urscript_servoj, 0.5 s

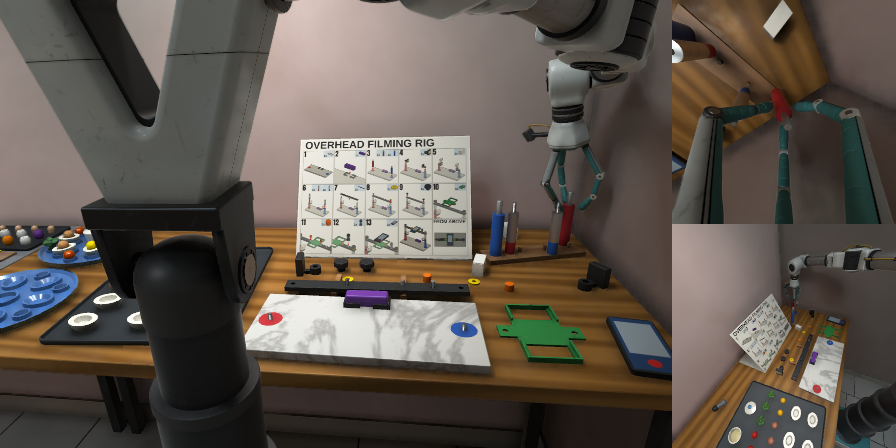R joints 71 50 -76 32 -105 71 -134, 653 -611 913, 10 -18 -98, 46 -86 21, 38, tips 0 -26 199, 22 13 199, -22 12 200. Torso joints 472. Base. Camera -368 -224 1253, 92 15 -35, 14 -99 -5
servoj([1.2455, 0.8675, -1.3268, 0.5626, -1.8295, 1.2348, -2.3437])
rq_move(200)
set_thumb([0.000, -0.026, 0.199])
set_index([0.022, 0.013, 0.199])
set_middle([-0.022, 0.012, 0.200])
set_torso([0.472])
set_base([0.000, 0.000, 0.0000])

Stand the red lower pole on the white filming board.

servoj([1.2267, 0.8587, -1.3268, 0.5513, -1.8283, 1.2086, -2.3426])
rq_move(224)
set_thumb([0.000, -0.018, 0.199])
set_index([0.014, 0.008, 0.199])
set_middle([-0.013, 0.008, 0.199])
